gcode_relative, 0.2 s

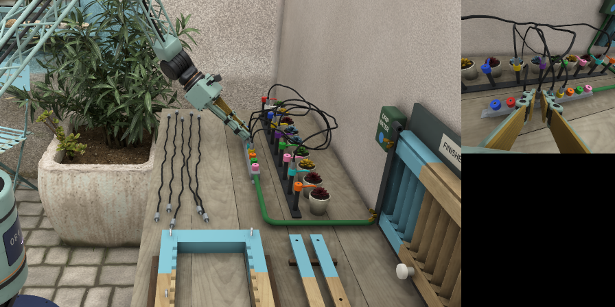R 847 342 74, 72 -27 -64, -34 -94 1, 14. Base. Camera 659 -1164 756, 9 89 -45, 100 -7 5

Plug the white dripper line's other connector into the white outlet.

G91 G1 X-0.2 Y0.1 Z-6.0 A0.0 B0.0 C0.0 S0.0
